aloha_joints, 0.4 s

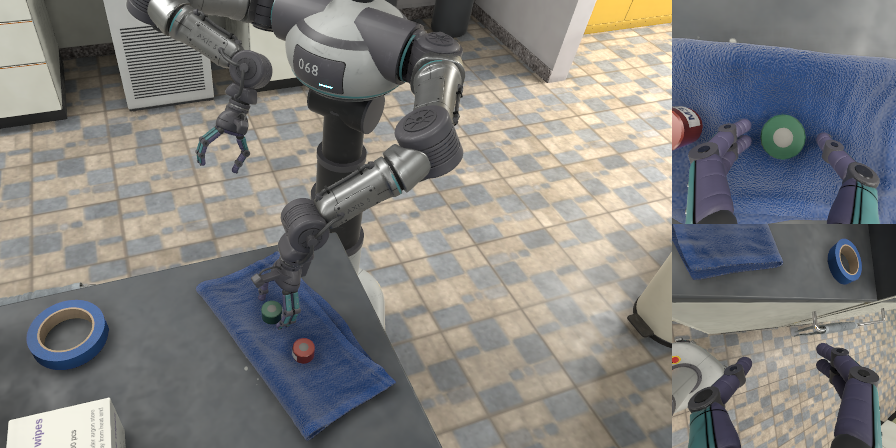R joints 110 26 70 127 -117 -78 142, 336 -57 132, 58 -1 -82, 66 -58 47, 52, tips 0 -32 96, 8 31 97, -8 32 97. L joints 95 29 58 70 -82 -46 110, 472 163 26, 31 -12 -94, -35 -94 0, 53, tips 0 33 96, 8 -32 97, -8 -32 97. Torso joints 391. Camera 912 513 792, -61 -34 -71, -54 84 6
[1.656, 0.512, 1.019, 1.225, -1.435, -0.796, 1.923, 0.64, 0.000, 0.033, 0.096, 0.008, -0.032, 0.097, -0.008, -0.032, 0.097, 1.922, 0.452, 1.220, 2.217, -2.048, -1.366, 2.476, 0.63, 0.000, -0.032, 0.096, 0.008, 0.031, 0.097, -0.008, 0.032, 0.097, 0.391]

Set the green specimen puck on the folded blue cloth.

[1.753, 0.552, 1.016, 1.298, -1.405, -0.856, 1.928, 0.65, 0.000, 0.033, 0.096, 0.008, -0.032, 0.097, -0.008, -0.032, 0.097, 1.922, 0.452, 1.220, 2.218, -2.048, -1.367, 2.476, 0.63, 0.000, -0.032, 0.096, 0.008, 0.032, 0.097, -0.008, 0.032, 0.097, 0.391]
